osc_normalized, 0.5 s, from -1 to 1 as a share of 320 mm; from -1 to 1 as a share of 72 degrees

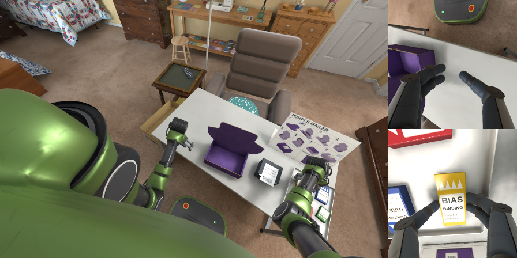R 541 -477 741, 0 0 -100, 16 99 0, 48, tips 0 -32 146, 12 33 147, -12 33 147. L 421 234 828, 5 -41 -91, 6 91 -41, 26, tips 0 22 146, 12 -21 147, -12 -21 146. Base. Camera 95 30 1628, 48 24 -84, 44 -90 0

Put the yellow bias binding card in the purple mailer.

[0.000, 0.000, 0.061, 0.000, 0.000, 0.000, 0.52, 0.000, 0.041, -0.012, 0.000, -0.034, -0.007, 0.000, -0.037, -0.007, 0.000, 0.000, 0.000, 0.000, 0.000, 0.000, 0.59, 0.000, 0.000, 0.000, 0.000, 0.000, 0.000, 0.000, 0.000, 0.000, 0.000, 0.000, 0.000]
